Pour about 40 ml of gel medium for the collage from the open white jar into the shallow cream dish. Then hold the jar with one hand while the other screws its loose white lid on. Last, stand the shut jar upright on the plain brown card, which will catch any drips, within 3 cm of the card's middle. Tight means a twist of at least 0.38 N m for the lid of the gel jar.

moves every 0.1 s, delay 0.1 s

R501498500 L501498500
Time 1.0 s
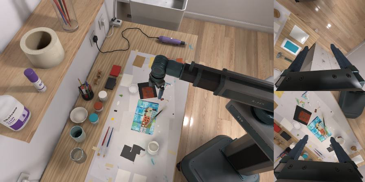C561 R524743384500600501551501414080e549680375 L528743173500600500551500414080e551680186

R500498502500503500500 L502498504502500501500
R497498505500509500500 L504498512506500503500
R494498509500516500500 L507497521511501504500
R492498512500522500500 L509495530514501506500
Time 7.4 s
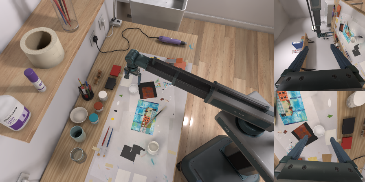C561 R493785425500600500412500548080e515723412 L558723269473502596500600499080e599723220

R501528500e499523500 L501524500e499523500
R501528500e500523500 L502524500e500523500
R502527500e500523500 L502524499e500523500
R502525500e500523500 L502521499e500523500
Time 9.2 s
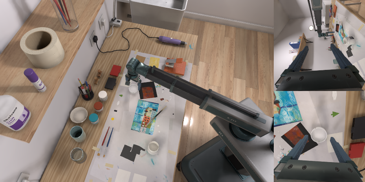C561 R493803426500600500413500549080e516740413 L558740269473500596500600500080e599740220

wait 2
R502503500e499505499 L502504499e500505500
R502511500e499513500 L502512499e500513500
R501518500e499520500 L501519500e499520500
R500519499e499521500 L501519500e499521500
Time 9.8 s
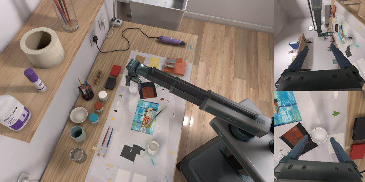C561 R494807426500600500413500549080e516744413 L558744269473500596500600500080e599744220

R501514499e499516499 L501514500e499516500
R501506499e499508500 L501506499e499508500
R501500500
hold
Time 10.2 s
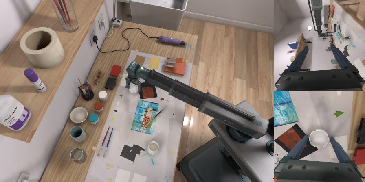C561 R494811426500600500413500549080e516748413 L558748269473500596500600500080e599748220

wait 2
R501498500500500500460
R501498500500500500460
R501498500500500500460
hold
R501498499500500500460
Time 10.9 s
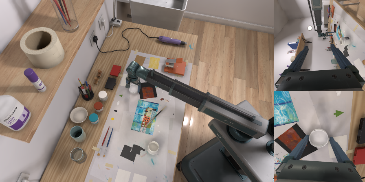C561 R494811426500600500413500549067e516748413 L558748269473500596500600500080e599748220

R501498499500500500490
R501498499500500500490
R501498500500500500490
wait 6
R501495500 L502496500
R501488500e500490499 L502489500e500490500
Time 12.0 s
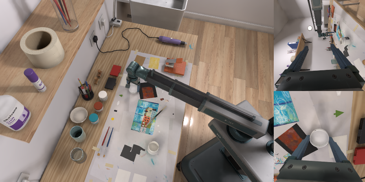C561 R494811426500600500413500549066e516748413 L558748269473500596500600500080e599748220

R501480499e500482499 L502480500e500482500
R501475499e500478499 L501475499e499478500
R501475499e500477499 L501475499e499477500
R501480500e500482500 L501480499e499482500
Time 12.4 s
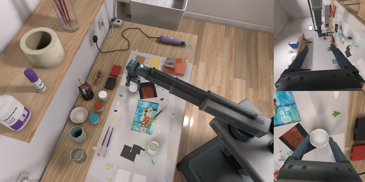C561 R494804426500600500413500549066e516739413 L558741269473500596500600500080e599739220

R501488500e500490500 L501489500e500490500
hold
hold
hold
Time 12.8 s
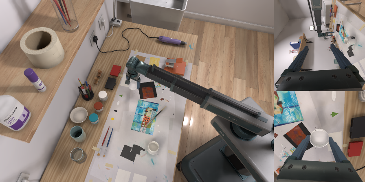C561 R494800426500600500413500549066e516737413 L558737269473500596500600500080e599737220

hold
R505498489497499501500
R509498476493498501500
R515496461488497502500
R518494451484496503500
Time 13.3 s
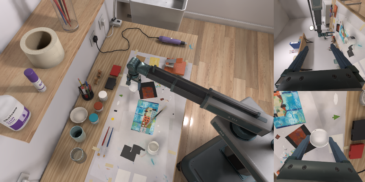C561 R496800420499600493412503547066e520737410 L558737269473500596500600500080e599737220

R520491446482495503500
R520489445482495503500
R520487446482496503500
R520484447482496503500
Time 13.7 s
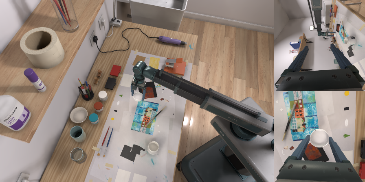C561 R503797397496595469409509540066e530737403 L558737269473500596500600500080e598737220

R519483447483495502500
R519481448483495502500
R520480448483495503500
R520478449484495503500
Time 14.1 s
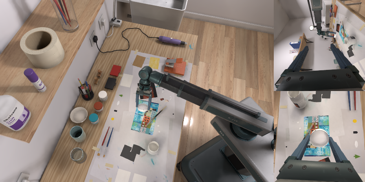C561 R511790376496585447406515531066e538737396 L558737269473500596500600500080e598737220

R520477450484494503500
R520476451484494503500
R521475451485494503500
R521475451485494502500
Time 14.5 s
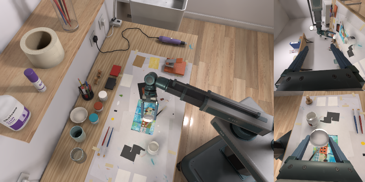C561 R519781355498571429403516519066e545737386 L558737269473500596500600500080e598737220

R521474452485494502500
R521473453485494502500
R521472454485494503500
R522472454485493503500
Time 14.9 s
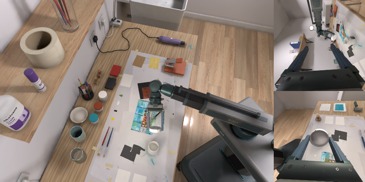C561 R528771335503555416402516507066e551737376 L558737269473500596500600500080e598737220

R522472454486493503500
R522472454486493503500
R522471455486493502500
R523470456486493502500
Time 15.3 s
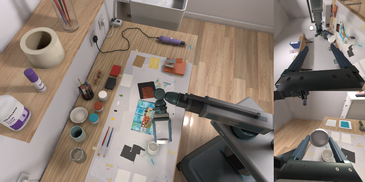C561 R536761315510538408401512494066e556737364 L558737269473500596500600500080e599737220

R523470457486494502500
R523470457486494502500
R522471459486494502500
R521473462487494502500
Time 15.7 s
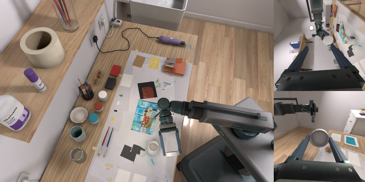C561 R546749297518519404402507483066e560737352 L558737269473500596500600500080e599737220

R519476468489495502500
R516479473490496501500
R513483478492497500500
R511487483494498500500
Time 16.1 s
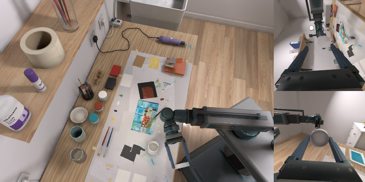C561 R553740284524505403403502476066e564737342 L558737269473500596500600500080e599737220

R508491489496499500500
R505494494497499500500
R502496497
hold
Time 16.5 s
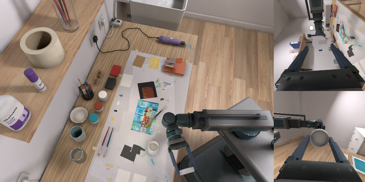C561 R555737279526500404404501474066e565737340 L558737269473500596500600500080e599737220

hold
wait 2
L499498510
L496498519
L494498523
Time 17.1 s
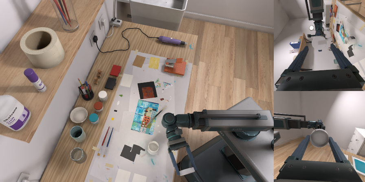C561 R555737279526500404404501474066e565737340 L558737271473500596500600500080e598737223

L494499520500500500500
L496499516
L498499513
L499498509
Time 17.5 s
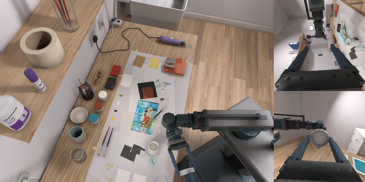C561 R555737279526500404404501474066e565737340 L555737279473500596500600500080e596737229

L499498505
L500499502
L501499501
hold
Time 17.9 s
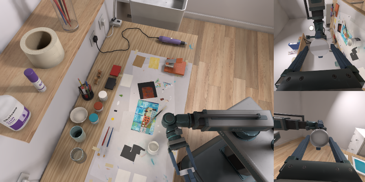C561 R555737279526500404404501474066e565737340 L555737281473500596500600500080e596737230

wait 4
L500499500
hold
hold
L501498501
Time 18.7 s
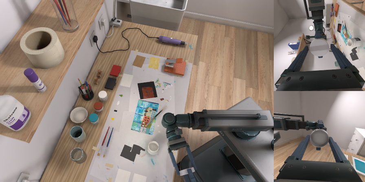C561 R555737279526500404404501474066e565737340 L554737281473500596500600500080e596737230

hold
L501499500500500500460
L501499500500500500460
L501499500500500500460
hold
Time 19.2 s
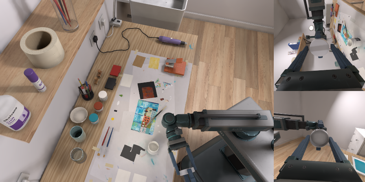C561 R555737279526500404404501474066e565737340 L554737282473500596500600500080e596737230

hold
L501498500500500500460
L501499500500500500490
L501499500500500500490
L501498500500500500490
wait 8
R501500500500500501513
hold
hold
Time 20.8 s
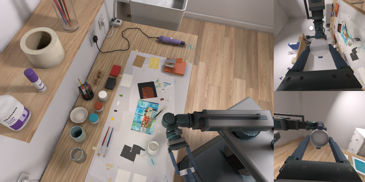C561 R555737279526500404404500474066e565737340 L554737282473500596500600500066e596737230

R501499500500500500500
hold
hold
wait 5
R494500509500501500500
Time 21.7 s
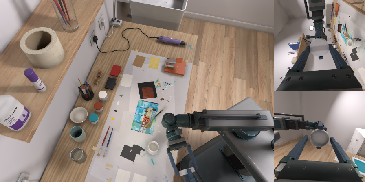C561 R555737279526500404404501474079e565737340 L554737282473499596500600501066e596737230

R487501519501503500500
R479503531502506500500
R476506538503507501500 L501499500501500498500
R478510538505507501500 L501499500504500486500
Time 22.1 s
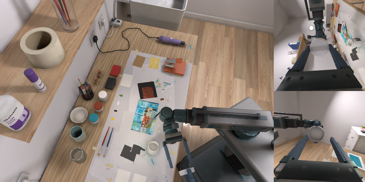C561 R547739291519503402402501481079e561737349 L554737282473499596501600501066e596737230

R484512533506506501500 L501499500508500471500
R489513526506505500500 L501499500512500459500
R492512522506504500500 L501498500513500452500
R492512521506504501500 L501499500514500450500
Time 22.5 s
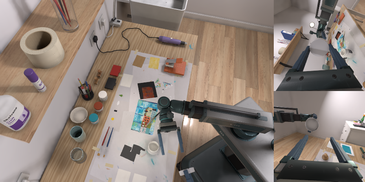C561 R541744303512511401401502488079e559737359 L554737282473500596552584515066e596737230

R492512521506504501500 L501499500514500449500
R491511522506504500500 L501499500514500449500
R491510523505504500500 L501499500514500449500
R490510525505504501500 L501498500515500449500
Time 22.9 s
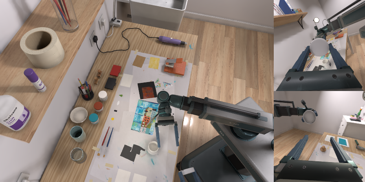C561 R537749312506519402400502494079e558737366 L554737282473500596593524526066e596737230

R489510527505505501500 L501498500515500449500
R487509528505505500500 L501499500514500449500
R487508529504505500500 L501500500514501449500
R488508528504505501500 L501499500514501451500
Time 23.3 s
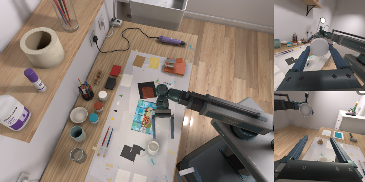C561 R532753324499526403400501501079e556737375 L554737282473500596584451523066e596737230

R490508526504505501500 L502499500513500455500
R492507522504504500500 L502499500511500460500
R493506518503503500500 L501499499509500466500
R495505514503502500500 L501499499507500474500
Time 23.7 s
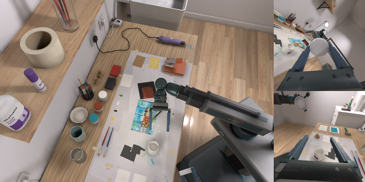C561 R528757334493531405400501507079e555737382 L554737282473500596542410511066e596737230

R496504511503502500500 L501499500505500481500
R498503508502502500500 L501499500503500489500
R498502505 L501499500
R500501503501500500500
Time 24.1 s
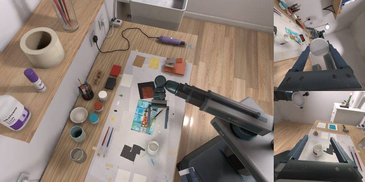C561 R526758337491534406400501510079e555737385 L554737282473500596524403507066e596737230

hold
hold
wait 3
R501502500e501503500 L501502500e500503500
R501507500e501508500 L501507500e500508500
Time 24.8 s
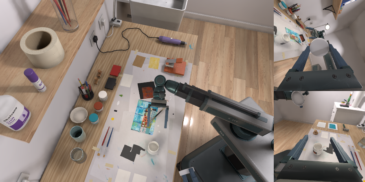C561 R526759338491534406400501510079e555737385 L554737282473500596525403507066e596737230

R501513500e501514500 L501513500e500514500
R501518499e501519499 L501518499e500519500
R501523499e501522499 L501523499e500522500
R500528500e501523498 L501527499e500523500
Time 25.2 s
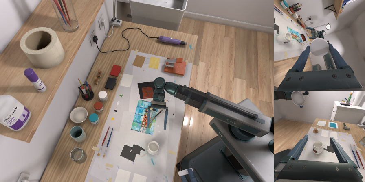C561 R526767338491534407400501510079e555745385 L554745282473500596525403507066e596745230

R501528500e501523499 L501528500e500523500
R501525500e501523499 L501526500e500523500
R501525499e501523499 L501525500e500523500
R501524500e501523499 L501524500e500523500
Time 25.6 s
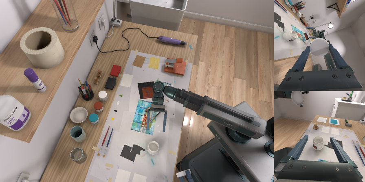C561 R526777338491536407400501510079e555755385 L554756282473501596524403508066e596755230

R501525500e501523499 L501525500e500523500
R501525500e501523500 L501525500e500523500
R501524500e501523499 L501524500e500523500
R501525500e501523499 L501524500e500523500
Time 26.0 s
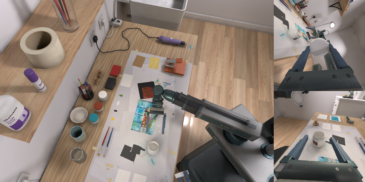C561 R526787338491536407400501510079e555765385 L554766282473501596524403508066e596765230

R501524500e501523500 L501523500e500523500
R501525499e501523499 L501525499e500523500
R501524499e501523499 L501524499e500523500
R501524500e501523500 L501524500e500523500
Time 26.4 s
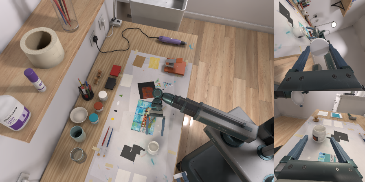C561 R526798338491536407400501510079e555775384 L554776282473501596524403508066e596775230

R501524500e501523500 L501524500e500523500
R501522500e501523500 L501522500e500523500
R501517500e501522501 L501517499e500522500
R501511500e501515501 L501511500e500515500
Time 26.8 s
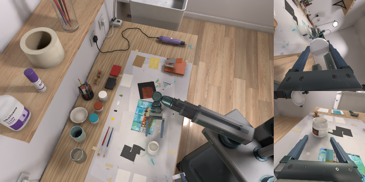C561 R526807338491535407400501510079e555785385 L554785282473500596525403507066e596785230

hold
hold
hold
hold
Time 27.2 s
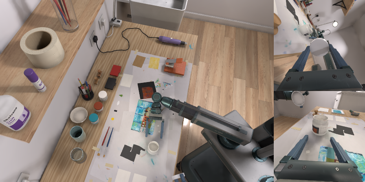C561 R526808338491534406400501510079e555786385 L554786282473500596525403507066e596786230

R500499493
R499499485
R499499476
R498499472
R498499470500500501500
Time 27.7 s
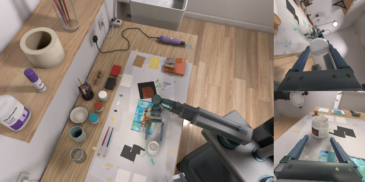C561 R525808331491534407400501509079e554786378 L554786282473500596525403507066e596786230

R497499472
R498498477
R499498482
R500499488
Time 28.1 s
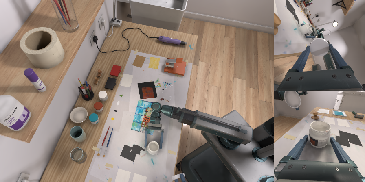C561 R524808320491534407400500509079e554786370 L554786282473500596525403507066e596786230

R500499493
hold
hold
hold
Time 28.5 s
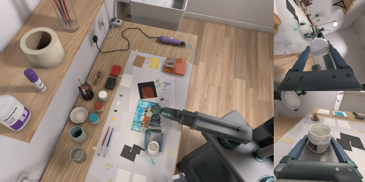C561 R524808317491534407400500510079e554786368 L554786282473500596525403507066e596786230

hold
hold
R502498500
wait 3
R501499499500500500460
R501499499500500500460
R501499500500500500460
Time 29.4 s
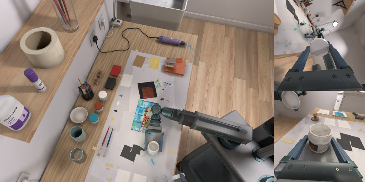C561 R524808317491534407400500510079e554786368 L554786282473500596525403507066e596786230

R500498500500500500460
R500498500500500500460
R501499500500500500490
R501499500500500500490
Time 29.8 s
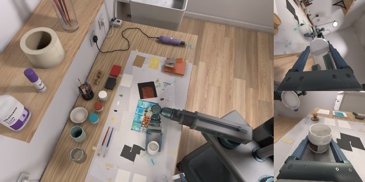C561 R524808317491534407400500510066e554786368 L554786282473500596525403507066e596786230

R501498500500500500490
hold
hold
R501499500
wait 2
R501498500
R501495500e501497500 L501495500e500497500
R501489500e501491500 L501489500e500491500
R501482500e501483500 L501482500e500483500
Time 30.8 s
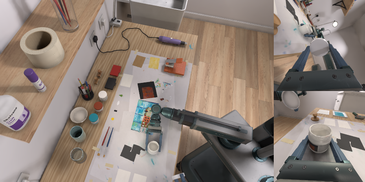C561 R524806317491534406400500510066e554784368 L554785282473500596525403507066e596784230

R501475500e501479500 L501476500e500479500
R501470500e501477501 L501470500e500477500
R501469500e501477501 L501469500e500477500
R501470500e501477501 L501471499e500477500
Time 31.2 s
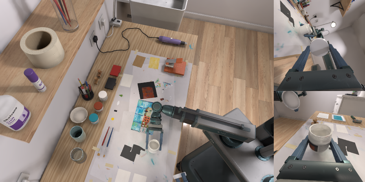C561 R524796317491533406400500510066e554775368 L554774282473498596525403505066e596775230

R501471500e501477500 L501472499e500477500
R501473500e501477500 L501473500e500477500
R501473500e501477500 L502473500e500477500
R501473500e501477500 L502474500e500477500
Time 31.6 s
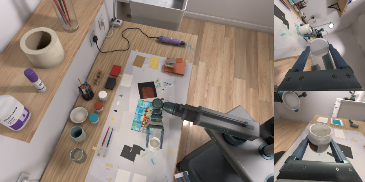C561 R524786317491533406400500510066e554765369 L554764282473498596525403505066e596765230

R501472499e501477500 L501473500e500477500
R501472500e501477500 L501473500e499477500
R501473500e501477500 L501474500e500477500
R501477500e501477499 L501478500e500477500
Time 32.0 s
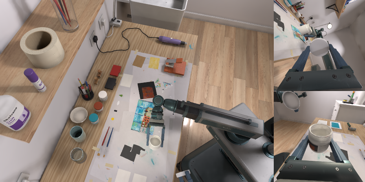C561 R524776317491532406400500510066e554755369 L555754282473498596525403505066e596755230

R501484500e501481498 L501484500e500481500
R501491500 L501491500
hold
hold
